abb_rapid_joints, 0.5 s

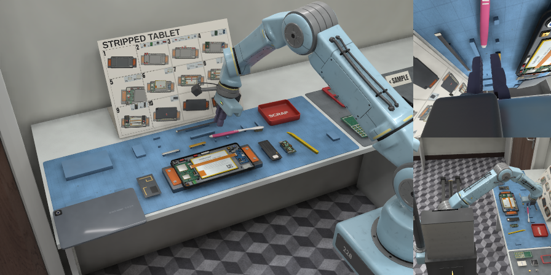R joints 74 54 -4 79 14 55 69, 261 -595 59, 30 1 -95, 0 100 1, 12. Torso joints 518. Base. Camera 740 480 877, -30 -74 -60, -92 39 -2
MoveAbsJ [74.2,54.0,-4.2,79.2,14.5,54.6,68.9], vmax, fine, tool0;
g_MoveTo 11.9;
Set_torso [517.7];
Set_base [0.0,0.0,0.0];

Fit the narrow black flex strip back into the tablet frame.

MoveAbsJ [75.9,64.9,-5.9,59.9,10.7,64.6,67.8], vmax, fine, tool0;
Set_base [-0.1,0.0,0.0];
